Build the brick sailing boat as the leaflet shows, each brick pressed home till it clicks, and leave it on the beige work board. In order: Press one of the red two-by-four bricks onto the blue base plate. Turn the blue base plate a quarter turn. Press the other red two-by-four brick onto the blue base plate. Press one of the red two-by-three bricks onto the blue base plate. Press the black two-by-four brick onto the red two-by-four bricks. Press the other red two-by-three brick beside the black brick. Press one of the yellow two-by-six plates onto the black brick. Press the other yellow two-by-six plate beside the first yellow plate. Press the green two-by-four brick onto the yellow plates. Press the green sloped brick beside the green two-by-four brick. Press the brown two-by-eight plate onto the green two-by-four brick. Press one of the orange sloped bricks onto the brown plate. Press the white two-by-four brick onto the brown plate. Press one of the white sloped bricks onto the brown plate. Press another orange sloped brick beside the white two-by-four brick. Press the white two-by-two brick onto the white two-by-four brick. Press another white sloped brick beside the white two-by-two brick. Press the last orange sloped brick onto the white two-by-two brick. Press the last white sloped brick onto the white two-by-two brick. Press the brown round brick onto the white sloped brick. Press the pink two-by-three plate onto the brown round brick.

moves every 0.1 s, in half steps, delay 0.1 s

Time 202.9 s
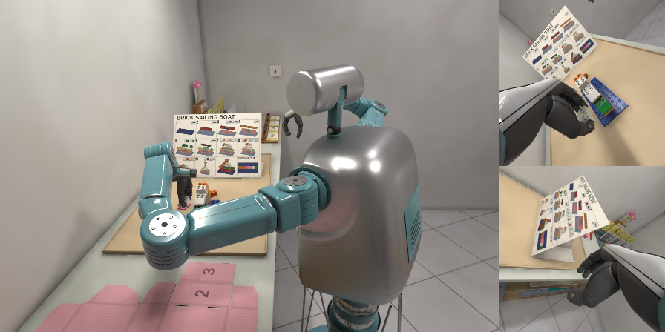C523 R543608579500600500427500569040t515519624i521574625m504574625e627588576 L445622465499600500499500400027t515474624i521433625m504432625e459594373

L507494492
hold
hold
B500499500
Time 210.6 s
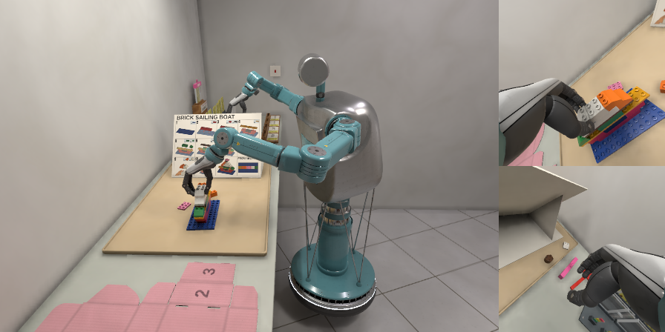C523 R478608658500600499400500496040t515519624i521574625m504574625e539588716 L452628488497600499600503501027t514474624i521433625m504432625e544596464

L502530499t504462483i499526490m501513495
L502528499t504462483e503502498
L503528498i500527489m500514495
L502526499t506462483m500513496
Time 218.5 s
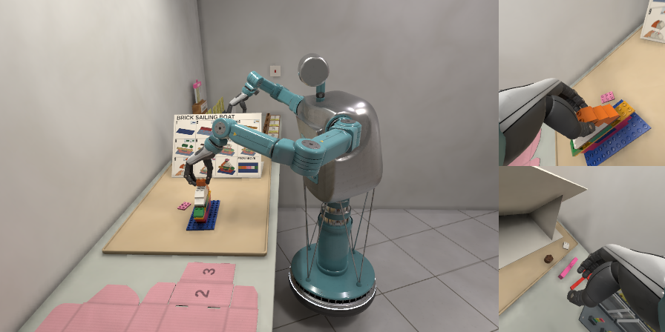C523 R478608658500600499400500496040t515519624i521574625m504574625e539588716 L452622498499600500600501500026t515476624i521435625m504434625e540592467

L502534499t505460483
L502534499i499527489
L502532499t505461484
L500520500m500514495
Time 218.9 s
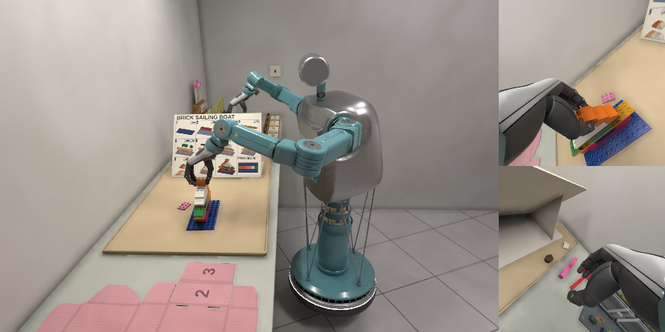C523 R478608658500600499400500496040t515519624i521574625m504574625e539588716 L452623498498600500600502500025t514475624i527437625m505434625e541592467

L500508500
L500502500
L500496500t507460483i492523490
L498496501i490524489m501510496
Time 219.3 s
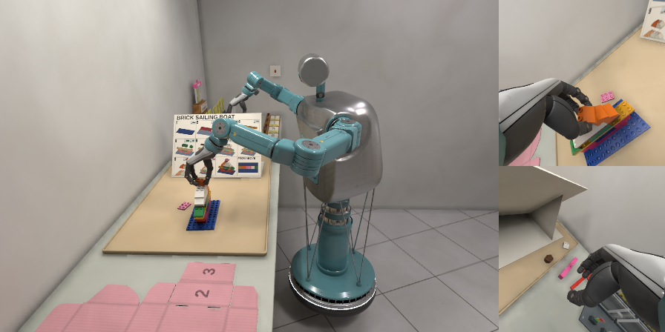C523 R478608658500600499400500496040t515519624i521574625m504574625e539588716 L452622498500600500600500500017t508470623i532438625m504438624e540592467

Lt512472489i488521491m501507497
Lt513479493i489520492m501506498
Li496526490m501505498
Lt507479493i499521492m501503498
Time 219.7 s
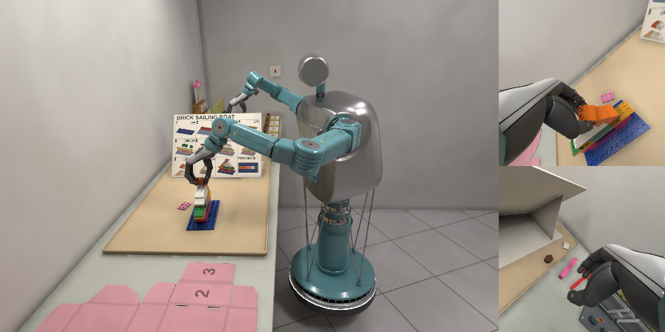C523 R478608658500600499400500496040t515519624i521574625m504574625e539588716 L452622498500600500600500499021t515472624i523433626m504440624e540591467

L500500497503488500500t503482495i498518494m500499500
L502502496507476502500t501485496i497516495m500497501
L503502498507470502500t500488497i498515496
L502502496507470502500t501489497i498513496
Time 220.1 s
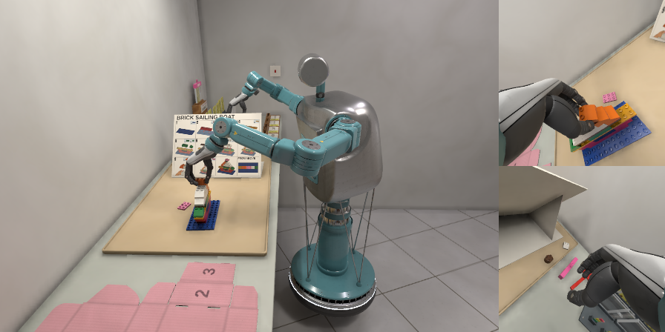C523 R478608658500600499400500496040t515519624i521574625m504574625e539588716 L452622497499600504599501514023t514473624i522433626m504437624e540592467

L500502497508470504500t501490497
L502504496506470505500t501491498m501500500
L505502496505470504500
L505504496505472504500t501490498
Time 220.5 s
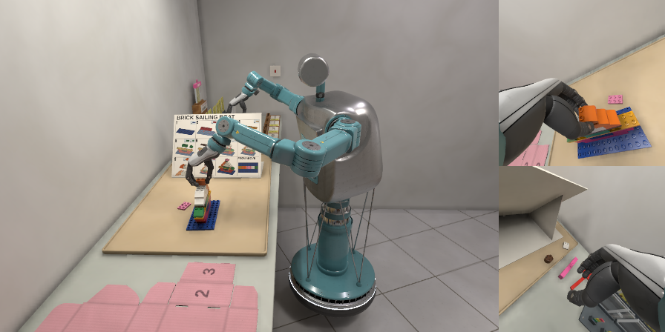C523 R478608658500600499400500496040t515519624i521574625m504574625e539588716 L452622497494600508593503536025t513475624i522434626m505436625e540592467

L502508496504482502500t501488498i499513497m500501500e502496499
L502510496t501486497
L502510496i499513496m499502500
hold
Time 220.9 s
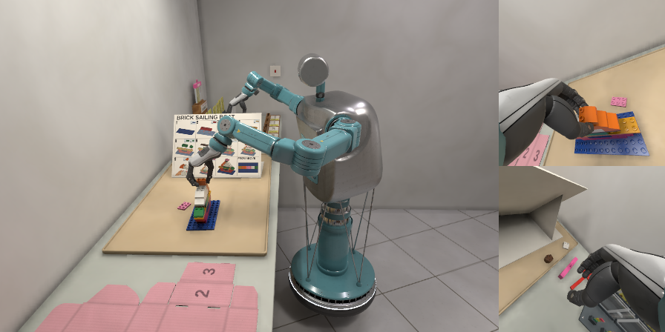C523 R478608658500600499400500496040t515519624i521574625m504574625e539588716 L452622497491599509590504543025t512475624i522435626m505436625e541591467

hold
L502504493498508497500i499512496
L501500492498514497500
L501502492499512498500
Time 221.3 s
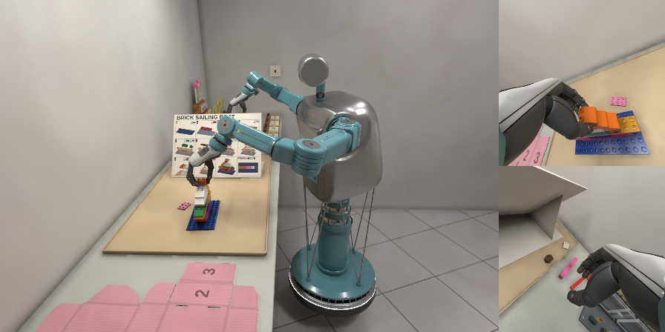C523 R478608658500600499400500496040t515519624i521574625m504574625e539588716 L452622497493599509592503538024t511475624i522435626m504437625e541591467

L502504496
Lt502487497m500499501
hold
hold
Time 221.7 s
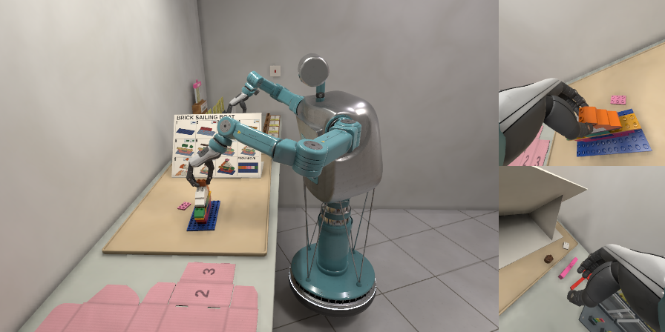C523 R478608658500600499400500496040t515519624i521574625m504574625e539588716 L452622496493599508593504536024t510475624i522435625m504437625e542592466

L498500501498498497500
L498498501498496497500
L500502500
L499504498
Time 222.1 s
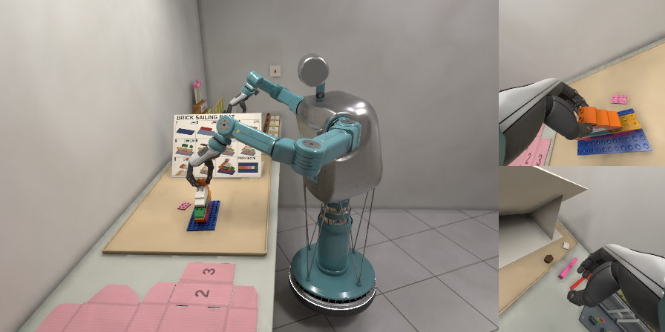C523 R478608658500600499400500496040t515519624i521574625m504574625e539588716 L452622496494600507593503538024t510475624i522435625m504436625e541591467

L499506498
hold
L499504498500500497500
L500504497
L503504498
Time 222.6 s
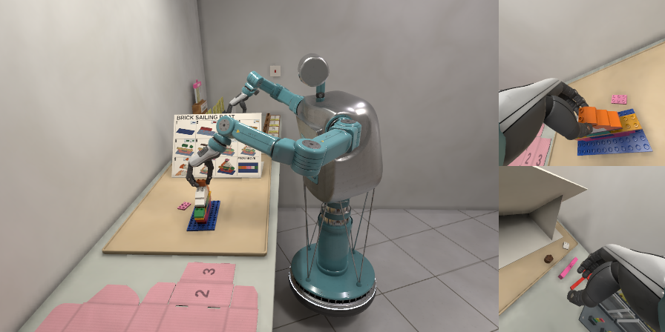C523 R478608658500600499400500496040t515519624i521574625m504574625e539588716 L452622496495600507593502538024t510475624i522435625m504437625e540591467

L503504500500500500500
L501504502
L500504503
hold
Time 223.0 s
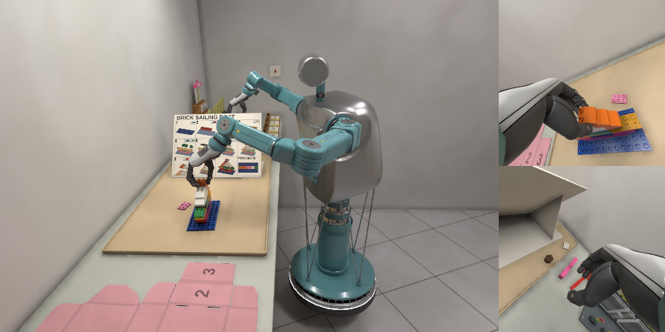C523 R478608658500600499400500496040t515519624i521574625m504574625e539588716 L452622496494600507593503538024t510475624i522435625m504436625e541591467

L500504500
hold
hold
L499506498t502493499i499506499
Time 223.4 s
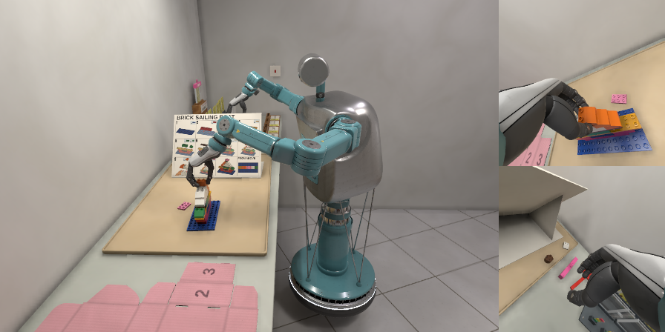C523 R478608658500600499400500496040t515519624i521574625m504574625e539588716 L452622496494600507593503538024t510475624i522435625m504436625e541591467

Lt500499500i500501500
L500506500t500501500i500499500m500499500
Lt500502500i500499500m500497501
Lt500502500i500498500m500496501
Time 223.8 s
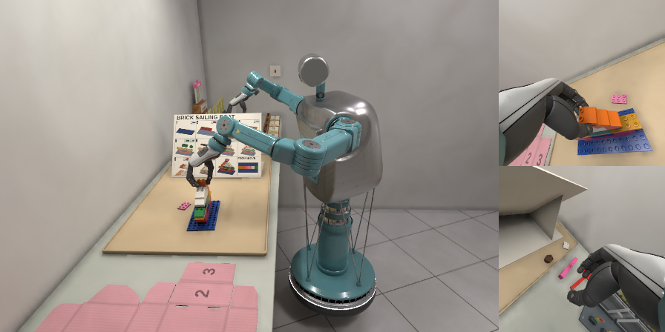C523 R478608658500600499400500496040t515519624i521574625m504574625e539588716 L452622496494600507593503538026t510476624i523434626m504437625e541591467

Lt500503500i500498500m500495501
L500498500499504498500t502505500i499491499m500488501
L500492503499508498500t504503500i499491499m500486501
L498486504499518498500t504502500i499494499m500487500
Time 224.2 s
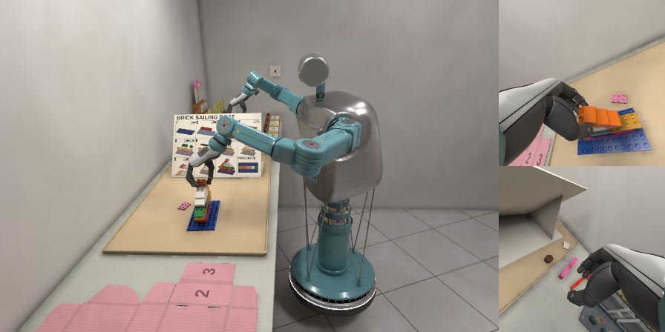C523 R478608658500600499400500496040t515519624i521574625m504574625e539588716 L452622496495600506593502536036t510480624i522428626m504429625e540591467

L501482504496528498500t503500500i499499500m500497500
L500482503493532498500t502500500m500502500
L500482503493532498500m500504500
L501482504493532498500i500501500
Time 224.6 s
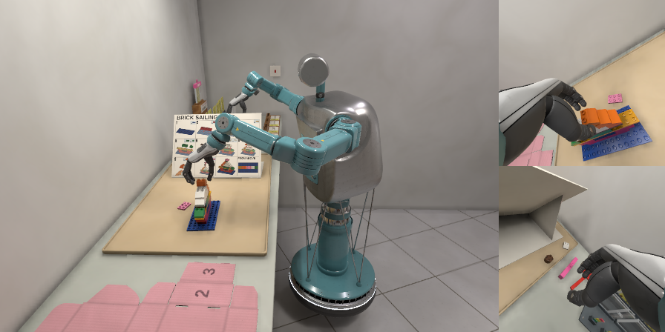C523 R478608658500600499400500496040t515519624i521574625m504574625e539588716 L452618497498600503599502517042t514481624i521425625m504424625e540590467

L501482504493530498500t501498500i500502500m500502500
L500490503496518498500t501492500i500508500m500507500
Lt500489500i500512500m500512500
Lt500490500i500512500m500512500
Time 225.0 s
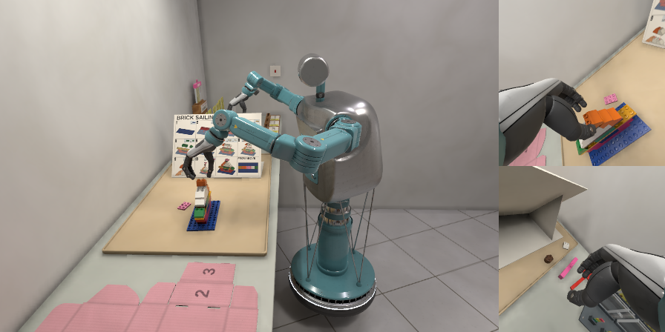C523 R478608658500600499400500496040t515519624i521574625m504574625e539588716 L453616497500600500600500500033t515477624i521430625m504429625e540589468

Lt500490500i500511500m500512500
Lt500492500i500505500m500505500
Lt500498500i500504500m500504500
Lt500497500
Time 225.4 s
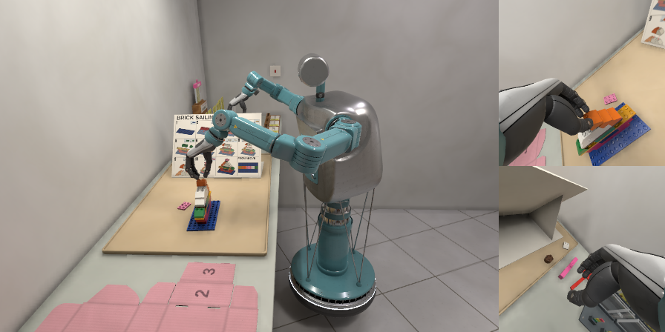C523 R478608658500600499400500496040t515519624i521574625m504574625e539588716 L453616497500600500600500500010t515466624i521441625m504441625e540589468

Lt501495498i500506498m500503499
Lt500499500i500501500m500501500
L500502500t500496499i500503499m500502499
L500506500t501490497i499506498m501504499
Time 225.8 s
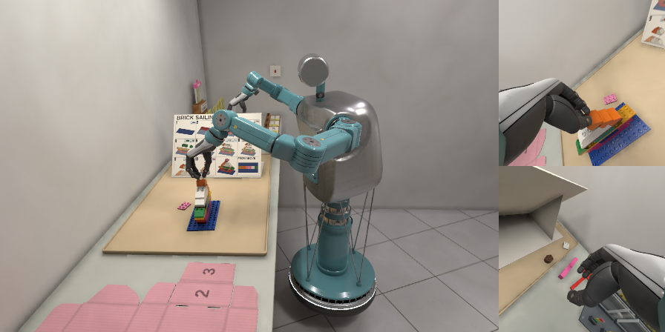C523 R478608658500600499400500496040t515519624i521574625m504574625e539588716 L453616497500600500600500500004t515463623i521445625m504443625e540589468

L500514500t500501500i500499500m501500500
L502528499t500503501i500496501
L503538498m500497501
L504540499m499495503e510510493
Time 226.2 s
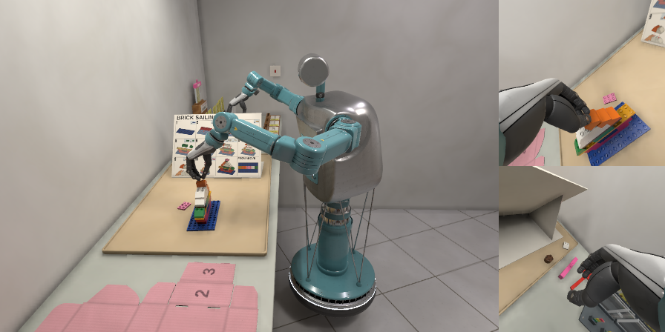C523 R478608658500600499400500496040t515519624i521574625m504574625e539588716 L453618497499600500600501500001t515462623i521444625m505448622e541591467

L503544498t500502501m499494504
L504544495t500497499i500504499m500496503
L504540495t501494499i500505499
L499522496t501498499i500502499m500495503
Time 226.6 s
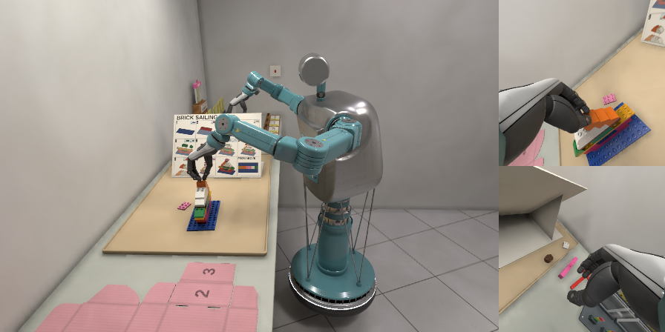C523 R478608658500600499400500496040t515519624i521574625m504574625e539588716 L453619498497600500600503499000t515461623i521445625m504447621e541590466

L496498495t500504501i500495501m500493504
L499478496t500510502i500492501m499490505
L500462497i500493501m499490504
L500470500t499506501
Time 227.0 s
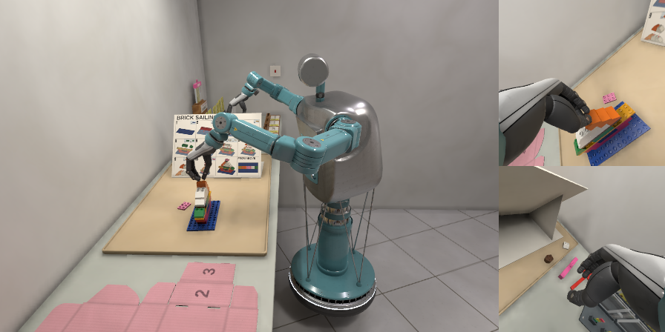C523 R478608658500600499400500496040t515519624i521574625m504574625e539588716 L453616497500600500600500500010t516465624i521441625m504440625e540588468

Li500498500
hold
L500500500
R500498503t500498500i500502500m500502500 L503500500
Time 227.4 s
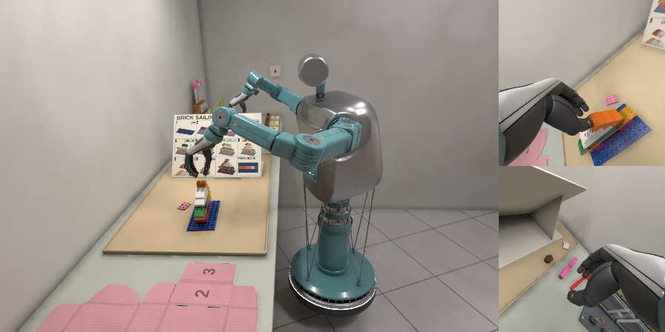C523 R478608658500600499400500496040t515519624i521574625m504574625e539588716 L453613497500600500600500500016t515469624i521438625m504437626e540588468

R499484511500496500500 L520498497
R496468521501490502500m500502500 L540496492500498500500
R494454532503480500500 L565494486500490500500
R492444539506470501500 L584492481500486500500
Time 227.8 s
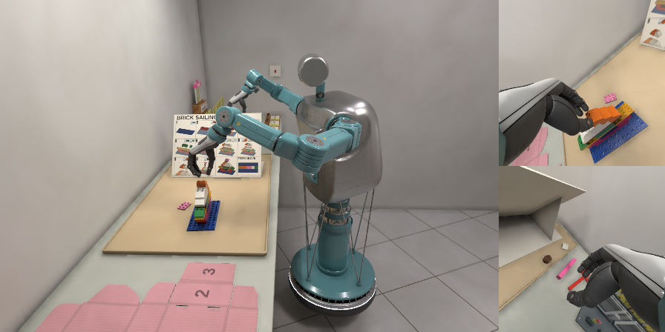C523 R477603661500600500400500491043t515518624i521576625m504576625e540588717 L459613496500600500600500501016t515469624i521438625m504437626e546588463

R490438543506466501500 L597490478502484499500e579494459
R490436543507464502500 L604490478500482497500
R491436545507462502500 L607488478500480497500
R491440545507462502500 L607490478500480497500
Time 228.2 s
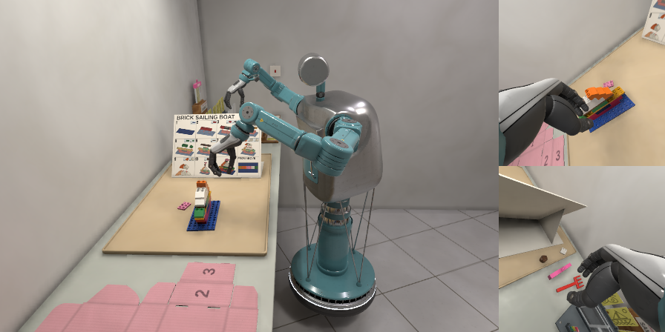C523 R475590670498600504406500466044t515517624i521576625m504576625e539585716 L480611492500600500599500514016t515469624i521438625m504437626e563588455

R490438543507464502500 L606490477502480499500
R492436542505464504500 L604490478500482500500
R493438543505464504500 L593490479499484498500
R491440545506464505500 L573492484500488497500
